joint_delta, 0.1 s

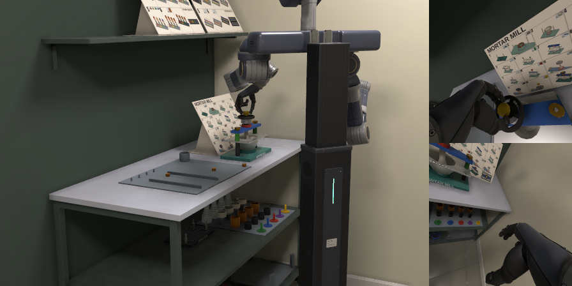R joints 107 13 -61 116 36 -91 -32, 354 -399 151, 0 0 -100, 100 0 0, 84, tips 15 -3 124, 23 96 125, 7 96 125, -10 40 66, -22 39 60. L joints -14 77 -69 42 31 -108 108, 603 2 224, 0 0 -100, -47 -88 0, 30, tips 15 -23 125, 24 -69 125, 6 -68 125, -10 -40 66, -21 -39 59. Torso joints 708. Base. Camera -1967 1197 644, 91 -36 -20, -37 -93 -1

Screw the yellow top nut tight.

R500500500501499500500501t500499500i500501500m500500500r500500500l500500500 L501499500500500501500497t500501500i500504500m500505500r500500500l500500499 B500500500
